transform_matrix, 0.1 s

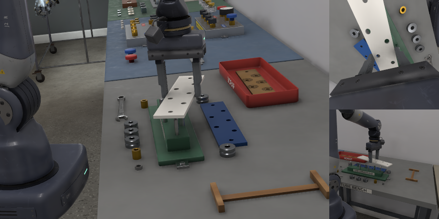R 438 15 112, 1 -1 -100, -100 3 -1, 58. Base. Camera 620 -1034 454, -19 92 -34, 98 17 -9
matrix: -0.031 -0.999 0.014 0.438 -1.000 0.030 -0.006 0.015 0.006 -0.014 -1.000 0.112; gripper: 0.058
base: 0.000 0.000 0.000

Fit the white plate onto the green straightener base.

matrix: 0.186 -0.983 0.006 0.412 -0.983 -0.186 0.004 0.051 -0.002 -0.007 -1.000 0.111; gripper: 0.048
